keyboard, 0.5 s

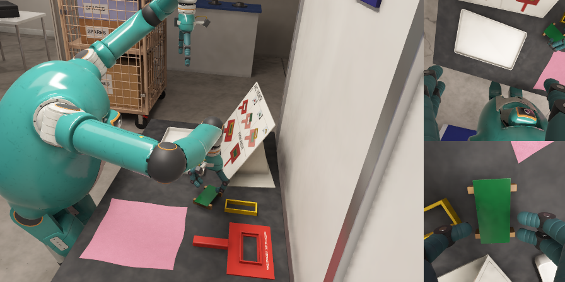R 34 721 935, 0 100 1, -89 0 45, 54, tips 0 -36 133, 12 35 135, -12 35 135. L -73 350 1219, 0 100 0, 16 0 -99, 126, tips 0 75 145, 12 -74 147, -12 -74 147. Base. Camera 773, 3 50 87, 100 -6 0

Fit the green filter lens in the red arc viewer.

R> f29
